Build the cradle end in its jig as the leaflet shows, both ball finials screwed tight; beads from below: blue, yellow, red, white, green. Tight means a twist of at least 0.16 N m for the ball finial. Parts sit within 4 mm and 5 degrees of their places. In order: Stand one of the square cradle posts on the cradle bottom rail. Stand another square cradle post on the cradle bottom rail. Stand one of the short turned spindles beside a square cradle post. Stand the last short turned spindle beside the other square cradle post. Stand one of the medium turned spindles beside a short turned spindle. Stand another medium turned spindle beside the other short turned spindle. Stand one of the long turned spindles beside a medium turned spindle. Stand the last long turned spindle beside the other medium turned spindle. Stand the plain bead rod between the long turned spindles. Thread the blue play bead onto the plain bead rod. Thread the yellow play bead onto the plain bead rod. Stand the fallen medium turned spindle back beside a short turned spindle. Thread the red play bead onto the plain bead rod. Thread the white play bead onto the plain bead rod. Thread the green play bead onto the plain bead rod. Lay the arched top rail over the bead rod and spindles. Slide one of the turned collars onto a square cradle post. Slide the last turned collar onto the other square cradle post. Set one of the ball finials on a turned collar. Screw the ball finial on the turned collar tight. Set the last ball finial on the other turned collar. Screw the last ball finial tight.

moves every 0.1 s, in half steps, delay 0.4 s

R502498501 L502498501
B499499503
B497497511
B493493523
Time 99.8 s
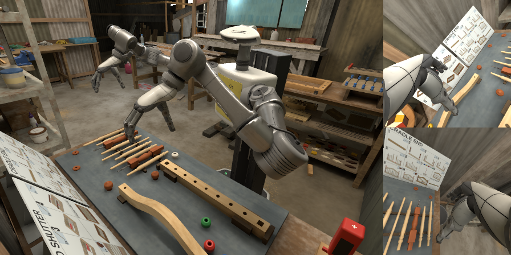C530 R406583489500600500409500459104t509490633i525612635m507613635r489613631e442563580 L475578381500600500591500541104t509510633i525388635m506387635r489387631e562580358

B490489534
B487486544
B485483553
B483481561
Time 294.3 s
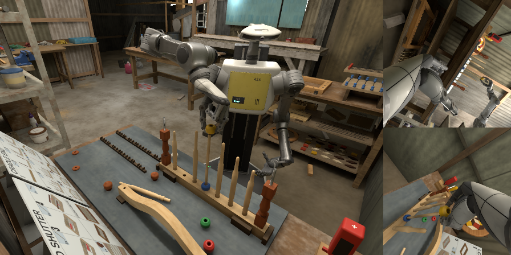C530 R519580392483594470587500450016t515529634i516573635m507549567r489546560e462532494 L610691487439423480538450578104t509510633i525388635m506387635r489387631e665662583

Rt499512497
Rt498512497
Rt498512497
Rt498512497
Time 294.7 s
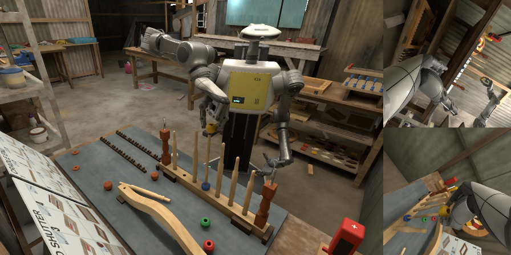C530 R519580392483594470587500450016t515529634i516573635m507549567r489546560e462532494 L610691487439423480538450578104t509510633i525388635m506387635r489387631e665662583

Rt498512497
Rt498512497
Rt498510498i502490498
R497502501t498508498i502491498
R497506498t498507498i501493498
R498514499t497506499i500494499m500500501
R499520502499500502500t497506499r500500501
R499524502496500502500t498506499i501495499m500499502r500500502
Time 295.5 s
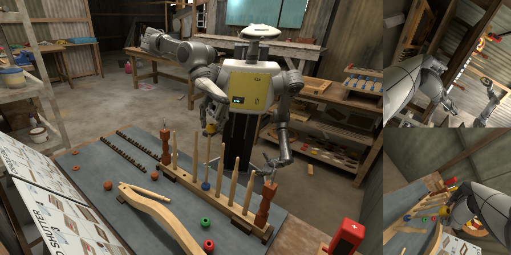C530 R519580392483594470587500450017t515528634i517573635m507549567r489546560e462532494 L610691487439423480538450578104t509510633i525388635m506387635r489387631e665662583

R501524503489500507500t498506499i501495499m500499502r500499502
R501520506478500512500t498506499m500499502
R504516509472500515500t498505499m500500502r500499501
R505514510468500518500t498505499i500496499r500500501
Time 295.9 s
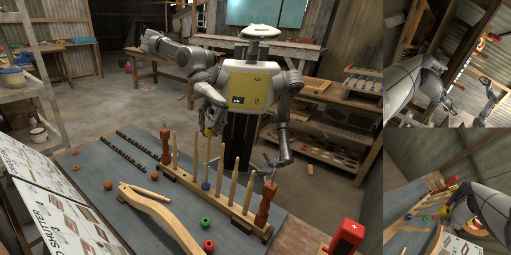C530 R519584392482593469587500450017t515527634i517573635m507549569r489546561e461533493 L610691487439423480538450578104t509510633i525388635m506387635r489387631e665662583

R505516508467500519500t498506498
R505518508465500518500t498505499i500497500r500500501
R503518507465498518500t497504499m500500501
R503516507465498518500t497503499
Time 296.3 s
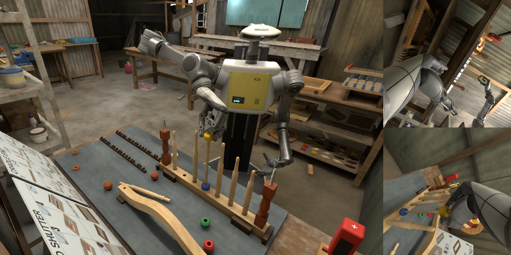C530 R519588392472583452586500450015t515529634i517571635m507548571r489545563e458534497 L610691487439423480538450578104t509510633i525388635m506387635r489387631e665662583

R502522504468500518500t498504499i501495499
R502534504473500516500t498504499
R501552503481500512500t497504499i500495499e492556483
R499572502t498504499i500496499
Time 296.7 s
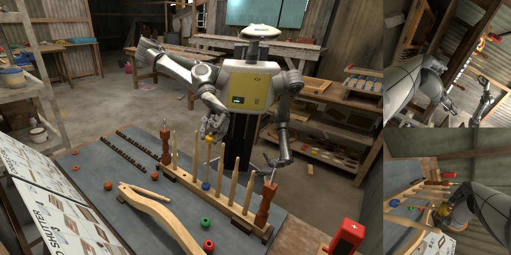C530 R519591393462564433587500450013t515530634i517572636m507548572r489545564e452545497 L610691487439423480538450578104t509510633i525388635m506387635r489387631e665662583

R500588500500500500500t498504499
R500596500504500498500t498504499r500500501
R500596500505500496500t498504499
R501594503507500497500t498504499e501560487
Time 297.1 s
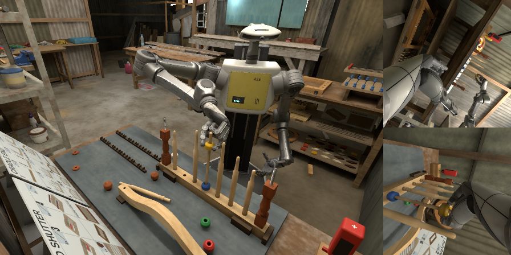C530 R519602393457551425587500450013t515530634i517571635m507548572r489545564e450557493 L610691487439423480538450578104t509510633i525388635m506387635r489387631e665662583

R501586503t498504499e503550488
R501568503503500499500t498504499
R501548503t498504499
R502530504t498504499
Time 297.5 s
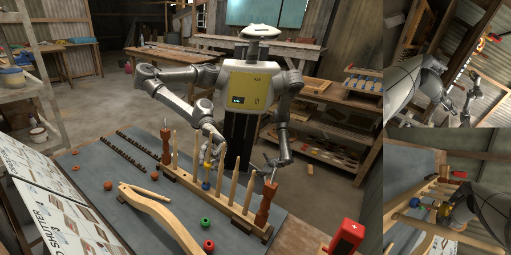C530 R519624392458555427587500450013t515531634i517571635m507548572r489545565e450572490 L610691487439423480538450578104t509510633i525388635m506387635r489387631e665662583

R502514504t498502500i500497500
Rt500501500i500499500
Rt500500499i500500499
Rt500500499i500500499
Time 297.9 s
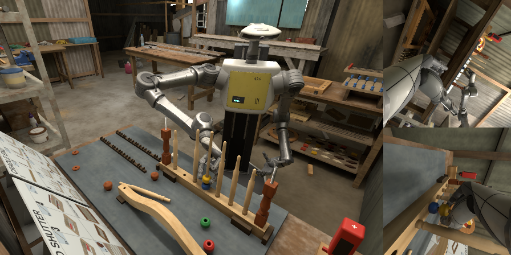C530 R519636392458556428587500450013t515530634i517572635m507548572r489545565e450580489 L610691487439423480538450578104t509510633i525388635m506387635r489387631e665662583

Rt500499500i500501500
hold
Rt499496500i500503500
Rt499496500i500504500m500500502r500499503
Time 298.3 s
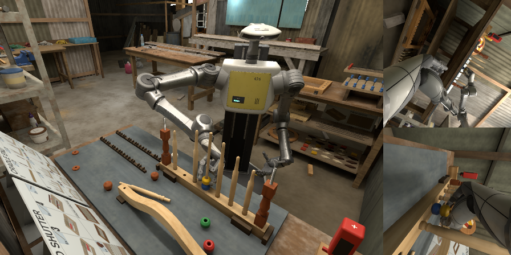C530 R519637392458556428587500450016t515529633i516573635m507548572r489545565e450581489 L610691487439423480538450578104t509510633i525388635m506387635r489387631e665662583

Rm500499505r500499505
Rt500498500m499499506r500499505
Rm499499505
Rm500500502r500499502
Rm500500502
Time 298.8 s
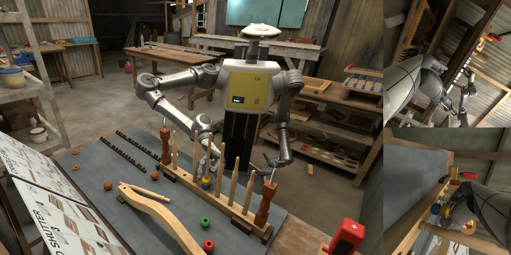C530 R519637393458556428587500450022t514525634i516577635m507548573r489545566e450580489 L610691487439423480538450578104t509510633i525388635m506387635r489387631e665662583

Rt500498501
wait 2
R504498505
R507496511t500499500
R512492522
